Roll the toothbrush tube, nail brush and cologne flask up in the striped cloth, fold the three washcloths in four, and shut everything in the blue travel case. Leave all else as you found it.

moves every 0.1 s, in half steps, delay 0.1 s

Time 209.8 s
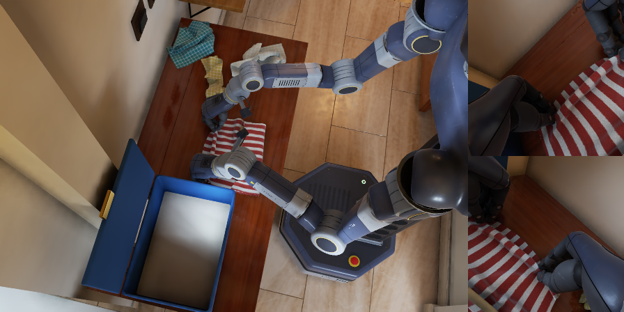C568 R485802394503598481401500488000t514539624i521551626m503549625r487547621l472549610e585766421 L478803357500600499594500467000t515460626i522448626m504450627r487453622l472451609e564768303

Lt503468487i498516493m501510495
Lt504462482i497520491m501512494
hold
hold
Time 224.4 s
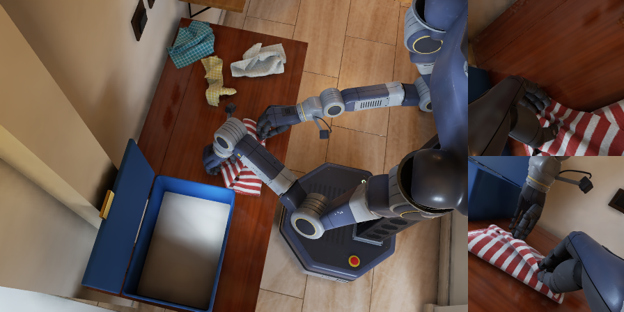C568 R523797385450584478414449500000t514539624i521550626m503549625r487547621l472549610e647765408 L493801365543590497590457492033t515477624i521429625m504428625r487428621l473426609e551761312

L503508499
L503510499e496500494
L503498499i500497501e500500500
Li500496501m500498501
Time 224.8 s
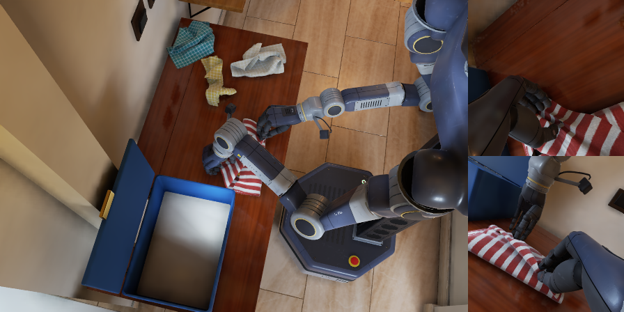C568 R523797385450584478414449500000t514539624i521550626m503549625r487547621l472549610e647765408 L493802365542591497590458492031t515477624i521432625m504430624r487428621l473426609e551761312

Li500496501
Li500497500
Li500496500
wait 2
L498500495i501497501
L491500491
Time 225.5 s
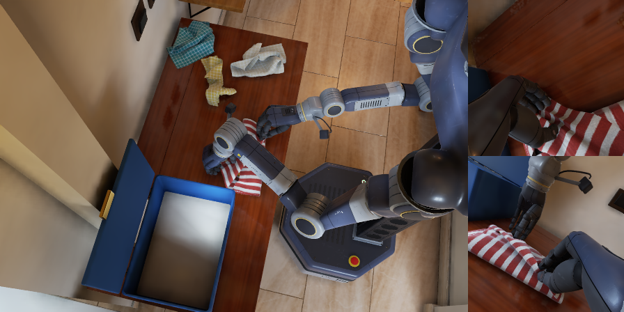C568 R523797385450584478414449500000t514539624i521550626m503549625r487547621l472549610e647765408 L493801365542590497590457492034t515477624i521429625m504428625r487428621l473426609e551761312

L489502491
L490502489
L490500489
L488502488i500496500
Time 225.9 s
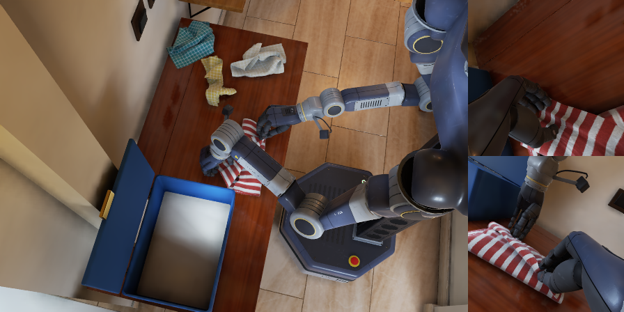C568 R523797385450584478414449500000t514539624i521550626m503549625r487547621l472549610e647765408 L491801364543590497590457492033t515477624i522430625m504429625r487428621l473426609e550761312

L487502490i499496500
L489500491
L488500488i499495501
L488500488i500495501
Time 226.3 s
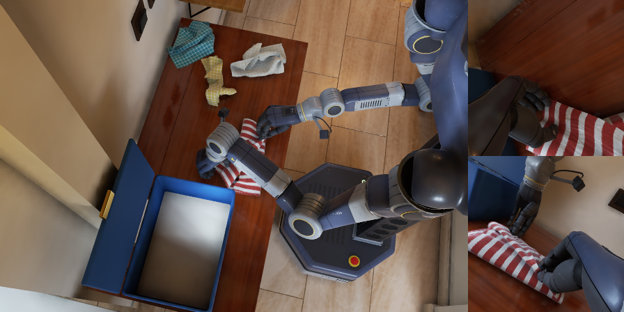C568 R523797385450584478414449500000t514539624i521550626m503549625r487547621l472549610e647765408 L488801362543590497590457492033t515477624i521430625m504429625r487428621l473426609e549760312

L488500488
L487500490i500494501
L487502490
L489502491
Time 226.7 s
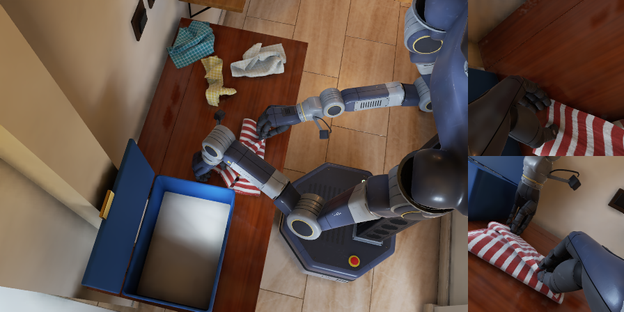C568 R523797385450584478414449500000t514539624i521550626m503549625r487547621l472549610e647765408 L485801360543590497590457492033t515477624i521430625m504428625r487428621l473426609e548759311

L488500488
L490500489i500493501
L494500493
L499502497i500494501
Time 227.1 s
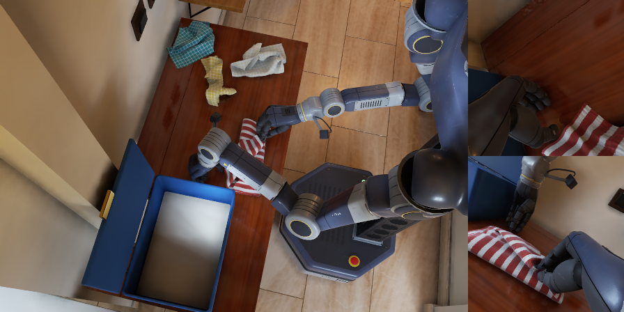C568 R523797385450584478414449500000t514539624i521550626m503549625r487547621l472549610e647765408 L483801358543590497590457492034t515477624i521429625m504428625r487428621l473426609e546758311

hold
hold
hold
L501498498t500509500i500485500m500492500r500492500l500492500
L501492498t500510500i500482500m500491500r500491500l500491500
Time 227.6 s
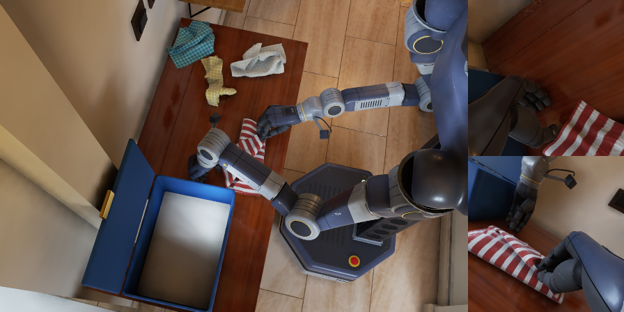C568 R523797385450584478414449500000t514539624i521550626m503549625r487547621l472549610e647765408 L483801358543590497590457492034t515477624i521429625m504428625r487428621l473426609e546758311

L501490498i500483500m500493500
L503490499i500488500
L502490501498500499500i500492499
L502490501499500502500i500497499
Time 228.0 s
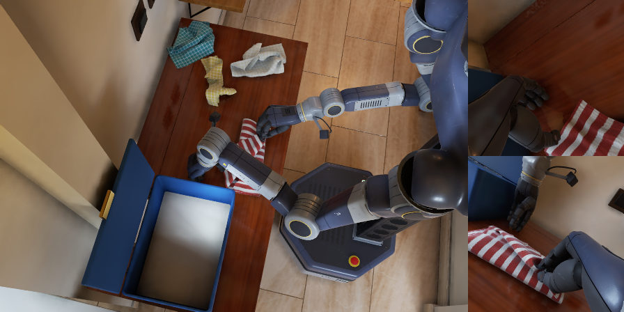C568 R523797385450584478414449500000t514539624i521550626m503549625r487547621l472549610e647765408 L483799358543590497590457492055t515487624i521413626m504420625r487420621l472418610e546758311

L504488500500502509500i500506500
L508490497501504516500i500509501
L510492498502504519500i500509501
L509492500502504519500i500505500
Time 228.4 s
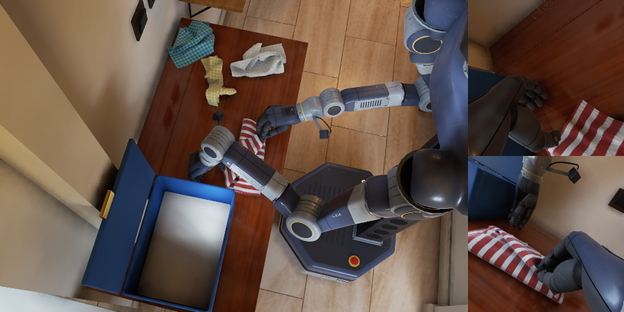C568 R523797385450584478414449500000t514539624i521550626m503549625r487547621l472549610e647765408 L483798357537593496593463491055t515487624i521415625m504420625r487419621l472417610e548759310

L507492499502504519500
L508494497502504519500
L508494497501504518500
L507492499501504518500
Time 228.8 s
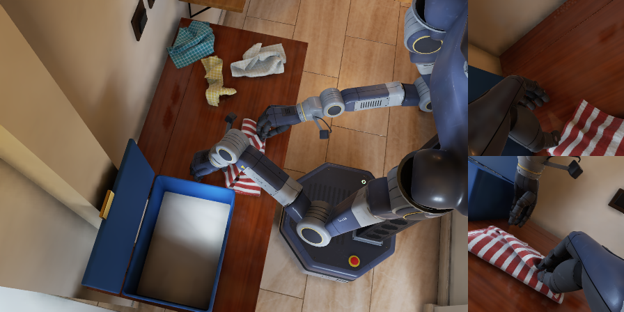C568 R523797385450584478414449500000t514539624i521550626m503549625r487547621l472549610e647765408 L484796357523597497597477487053t515487624i521420625m504420625r487419621l472417610e555764307

L509492500502504519500
L510494498502502519500
L510494498502502519500
L507494499503504517500
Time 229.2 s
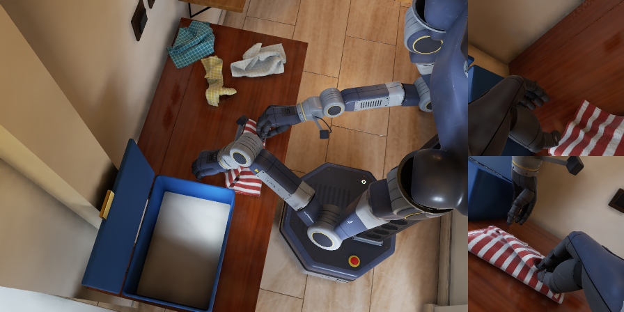C568 R523797385450584478414449500000t514539624i521550626m503549625r487547621l472549610e647765408 L485795357509600498598491485053t515487624i521420625m504420625r487419621l472417610e563767306

L505496498
hold
L500498500499500502500
hold
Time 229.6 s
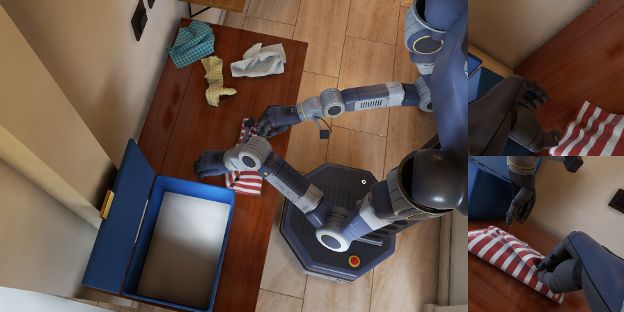C568 R523797385450584478414449500000t514539624i521550626m503549625r487547621l472549610e647765408 L485794357501600500599499483053t515487624i521420625m504420625r487419621l472417610e568769305

hold
L506500505500512500500
L511500509500526500500
L511498509500530500500
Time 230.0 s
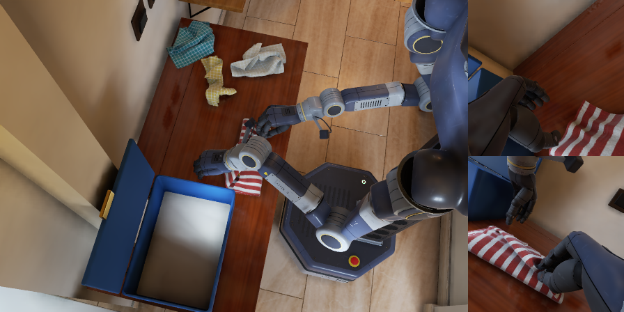C568 R523797385450584478414449500000t514539624i521550626m503549625r487547621l472549610e647765408 L486794357500600499598500479053t515487624i521420625m504420625r487419621l472417610e569769305

L512498508500530500500
L511500509500530500500
L511500509500530500500
L511498509501530498500e492496488
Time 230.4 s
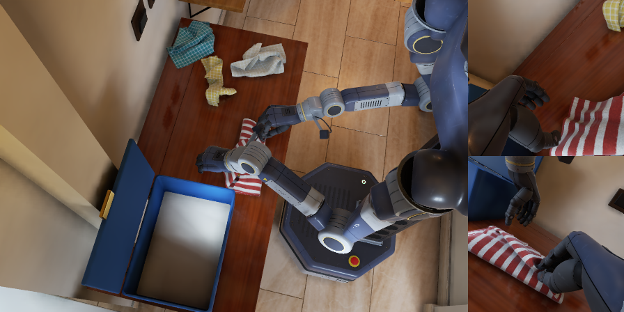C568 R523797385450584478414449500000t514539624i521550626m503549625r487547621l472549610e647765408 L488794359500600499590499457053t515487624i521420625m504420625r487419621l472417610e570769304

L509498509503528499500
L509500509502528501500
L511500509500530500500
L509502509500528500500
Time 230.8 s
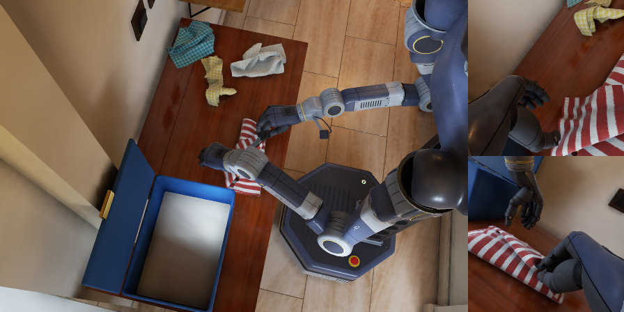C568 R523797385450584478414449500000t514539624i521550626m503549625r487547621l472549610e647765408 L490794361500600500578500438053t515487624i521420625m504420625r487419621l472417610e569769302

L508506506500524500500
L509506504500524500500
L509506504500524500500
L509508504500524500500
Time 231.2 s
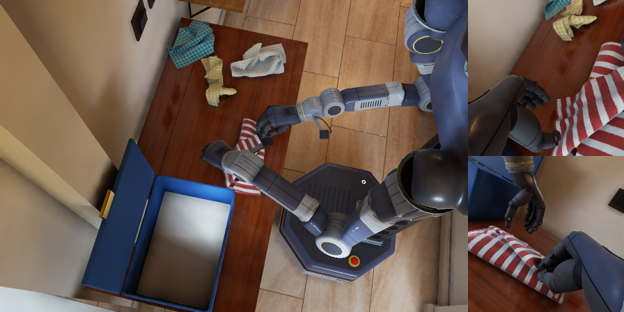C568 R523797385450584478414449500000t514539624i521550626m503549625r487547621l472549610e647765408 L491796363500600499564499423053t515487624i521420625m504420625r487419621l472417610e567768301

L509508504500524500500
L511508505500524500500
L511506505500524500500
L505504502501514498500
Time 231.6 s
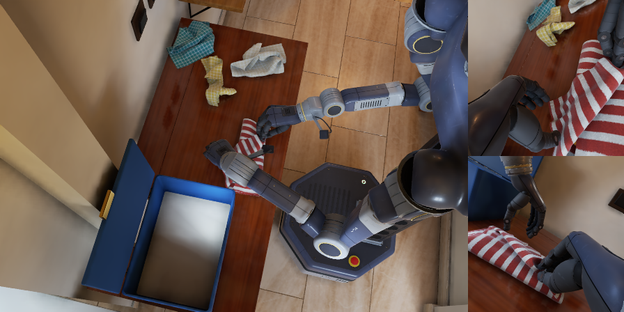C568 R523797385450584478414449500000t514539624i521550626m503549625r487547621l472549610e647765408 L493797364500600499548499412053t515487624i521420625m504420625r487419621l472417610e565767300

L502500501
L502498501
hold
L502500501
L502510501
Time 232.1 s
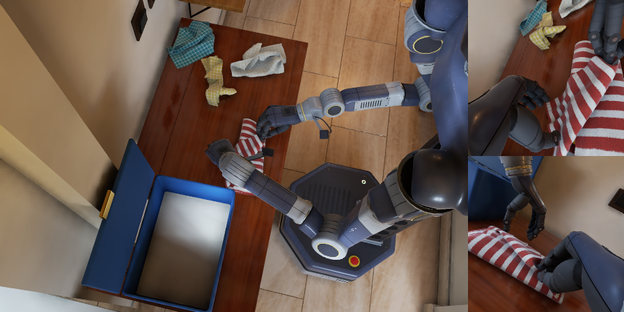C568 R523797385450584478414449500000t514539624i521550626m503549625r487547621l472549610e647765408 L494798364501600500543499410053t515487624i521420625m504420625r487419621l472417610e564767300

L503520499
L503522499
L503520499
L502512501
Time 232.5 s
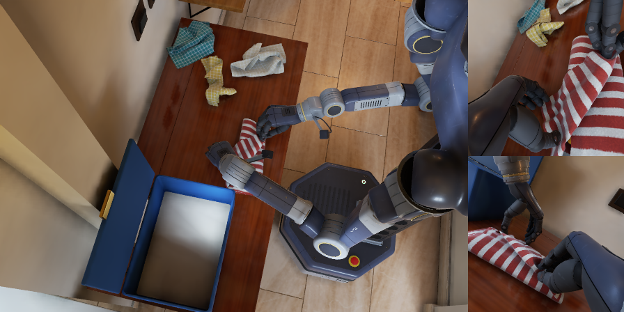C568 R523797385450584478414449500000t514539624i521550626m503549625r487547621l472549610e647765408 L494802364501600500543499410053t515487624i521420625m504420625r487419621l472417610e565767300

hold
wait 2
L503500499
L503502499
hold
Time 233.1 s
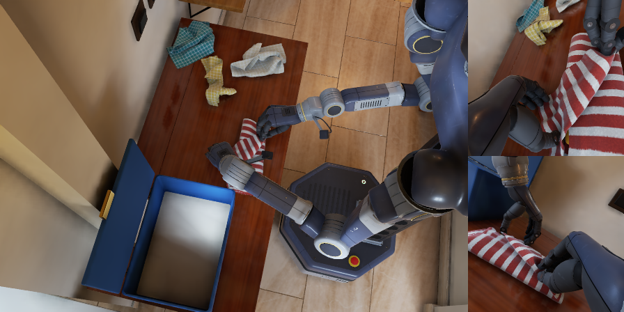C568 R523797385450584478414449500000t514539624i521550626m503549625r487547621l472549610e647765408 L494803364501600500543499410053t515487624i521420625m504420625r487419621l472417610e566768300

L502502501
L502504501
hold
hold
L503504499
hold
L503506499t501499501
hold
Li500499500m500499501
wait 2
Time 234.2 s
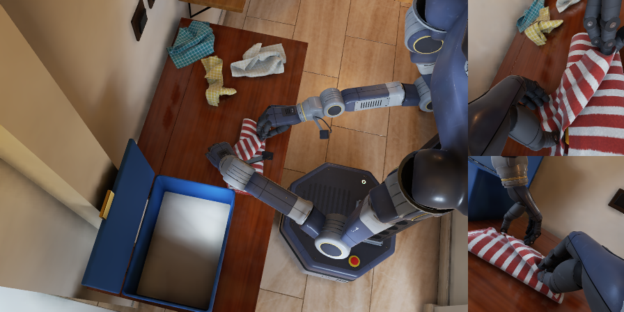C568 R523797385450584478414449500000t514539624i521550626m503549625r487547621l472549610e647765408 L494804364500600500543500410052t515487625i521420625m504420625r487419621l472417610e566768300

L503506499t500495500i500505500m500505500r500505500l500504500
L504506495
L505504494i500505500r500505500
L505504494t500495499i500505500m500505500r500505500l500503500
L505504494t500495499i500505500m500505500r500505500l500504500
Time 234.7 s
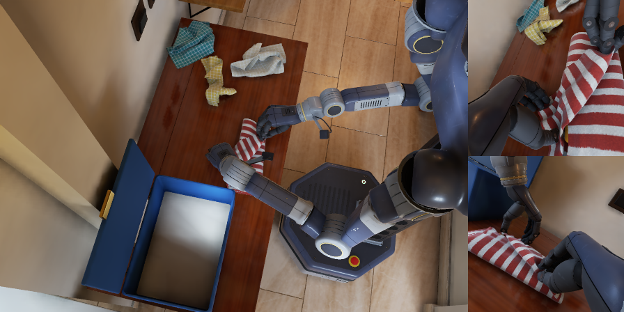C568 R523797385450584478414449500000t514539624i521550626m503549625r487547621l472549610e647765408 L494803364501600500543500410044t515483625i521424625m504424625r487424621l472421610e567768300

L505506494t500495500i500505500r500505500
L505506494i500505500m500504500r500505500l500504500
L506504492t500497500i500505500m500504500r500504500l500504500
L506506492t500496500i500505500m500504500r500504500l500504500
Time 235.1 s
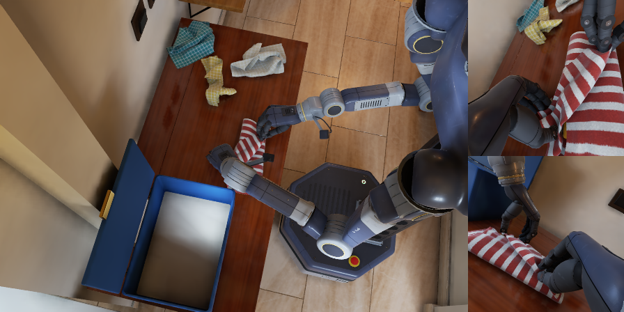C568 R523797385450584478414449500000t514539624i521550626m503549625r487547621l472549610e647765408 L495804363501600500543500410034t515478624i521429625m504429625r487430621l472425610e568768300

L504506491t500496500i500505500m500504500r500504500l500504500
L504506491i500505500m500504500r500504500l500505500
L505506494t500496500i500505500m500504500r500504500l500505500
L505504494t500497500i500505500m500504500r500504500l500506500
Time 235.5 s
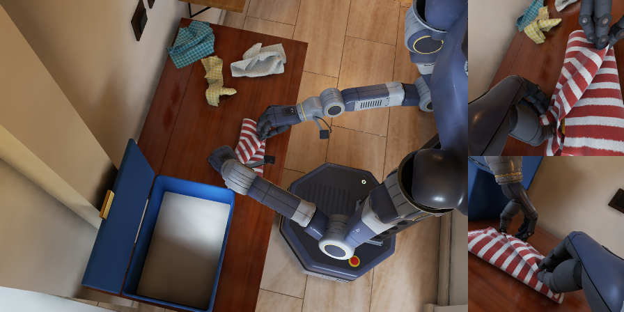C568 R523797385450584478414449500000t514539624i521550626m503549625r487547621l472549610e647765408 L495804361501600500543500410024t515473624i521434625m504435625r487435621l472431610e569769300

L506504492t500497500i500505500m500504500r500504500l500506500
L506506492t500497500i500505500m500504500r500505500l500506500
L504506491t500497500i500505500m500504500r500505500l500506500
L504504491t500497500i500505500m500504500r500505500l500506500
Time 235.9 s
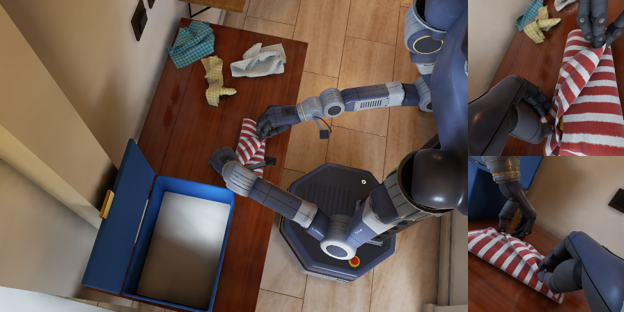C568 R523797385450584478414449500000t514539624i521550626m503549625r487547621l472549610e647765408 L496804360501600500543500410014t515469624i521439625m504439625r487440621l472438610e570769300

L506504492t500497500i500505500m500504500r500505500l501506500
L505506494t500497500i500506500m500504500r500505500l501506500
L505506494t500496500i500506500m500505500r500505500l500506500
Li500506499m500505500r500505500l500506499
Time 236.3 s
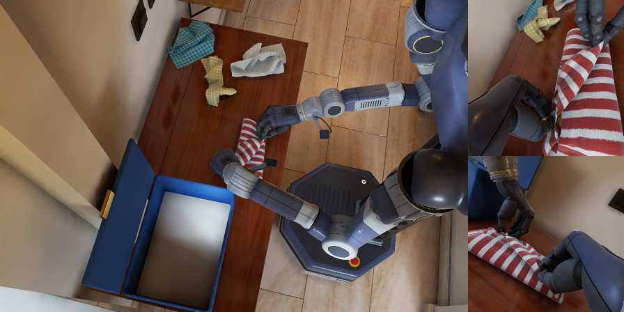C568 R523797385450584478414449500000t514539624i521550626m503549625r487547621l472549610e647765408 L496803359501600500543500410005t515465624i521445626m504444625r487447622l472446610e571769300

Lt500496500i500507498m500505500r500505500
Lt500495500i500503499m500505500
Lm500505500
Lt500492498i499506498m500502499
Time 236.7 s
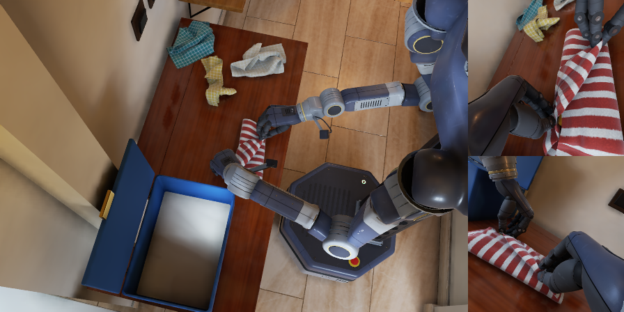C568 R523797385450584478414449500000t514539624i521550626m503549625r487547621l472549610e647765408 L497803359501600500543500410000t515463625i521448626m504449626r487452622l472451609e571769300

L502506496t502480492i499513495m500505497
Lt503469486i498519492m501509495
Lt504467484i498521491m501510495
hold
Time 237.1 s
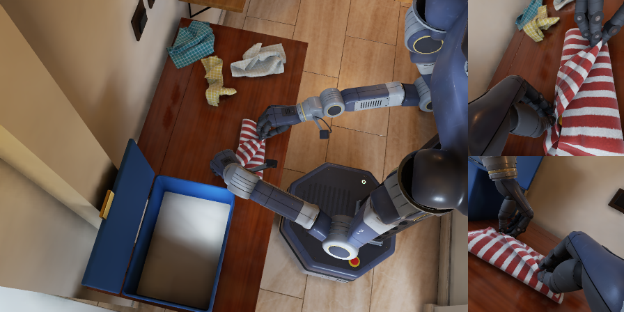C568 R523797385450584478414449500000t514539624i521550626m503549625r487547621l472549610e647765408 L497803358501600500543500410000t515462625i522449626m504450626r487453622l472451609e571769300

L503504499
hold
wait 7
L503498499500498500500
L501490498499494502500
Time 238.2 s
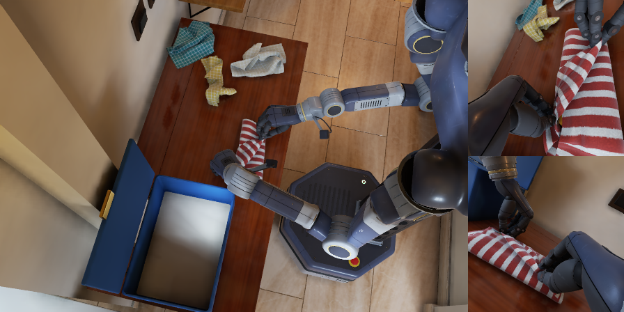C568 R523797385450584478414449500000t514539624i521550626m503549625r487547621l472549610e647765408 L497803358501600500543499410000t515462625i520449626m504450625r487453622l472451609e571769300

L501486498499492502500
L501484498500492500500
L501482498500492500500
L500482500500492500500
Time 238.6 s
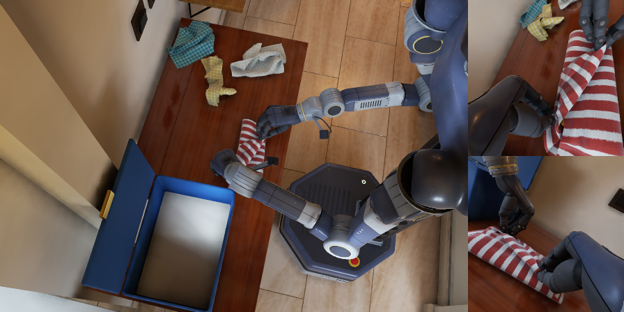C568 R523797385450584478414449500000t514539624i521550626m503549625r487547621l472549610e647765408 L497801358500600500547499412000t515462625i520449626m504450626r487453622l472451609e572770300

L502484501502492501500
L503484499499492502500
L503490499
hold
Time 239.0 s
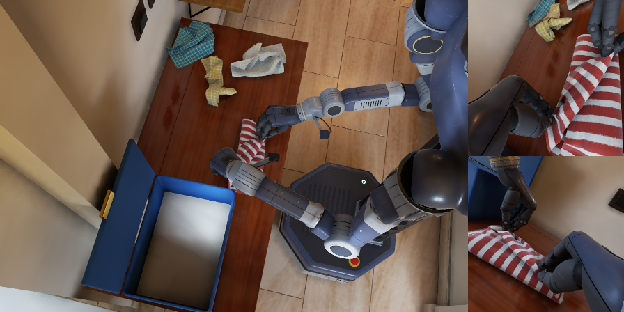C568 R523797385450584478414449500000t514539624i521550626m503549625r487547621l472549610e647765408 L496798358500600500553500415000t515462625i520449626m504450626r487453622l472451609e573770301

hold
L502490495504492502500
L504482491505484502500
L505478489505480504500
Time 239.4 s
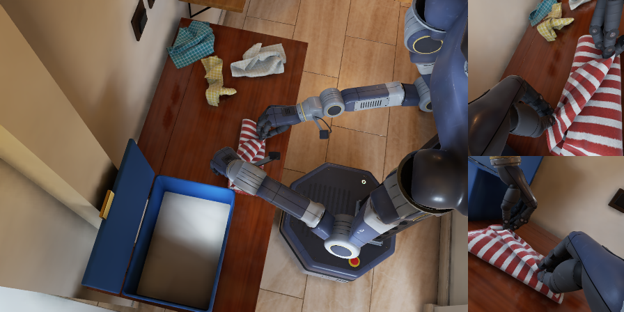C568 R523797385450584478414449500000t514539624i521550626m503549625r487547621l472549610e647765408 L497796358500600500555501417000t515462625i520449626m504450626r487453622l472451609e574770301

L506478487503480503500
L508482488503482503500
L509484489505482504500
L514484489506480507500
